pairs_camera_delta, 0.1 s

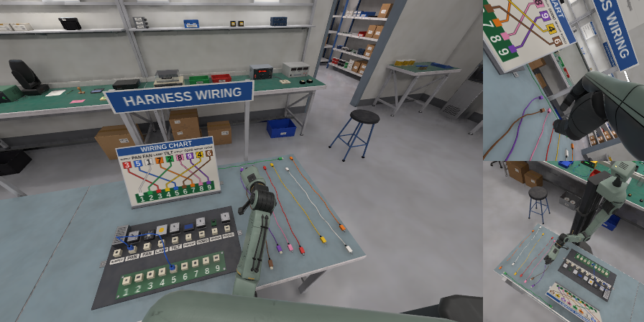R 54 102 835, 23 25 94, -45 -83 33, 11, tips 20 35 148, 21 77 150, 8 52 89, -13 49 80. Base. Head -85 42. Camera 1580, 0 -74 -67

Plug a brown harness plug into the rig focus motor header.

position x=-2 y=-26 z=+29 rotation rx=+2.5 ry=-1.8 rz=-15.1 grip=-1 thumb thumb_x=+0 thumb_y=+0 thumb_z=+0 index index_x=+0 index_y=+0 index_z=+0 middle middle_x=+0 middle_y=+0 middle_z=-1 ring ring_x=+0 ring_y=+0 ring_z=+0 | base forward=+0 left=+0 turn_left=+0.0
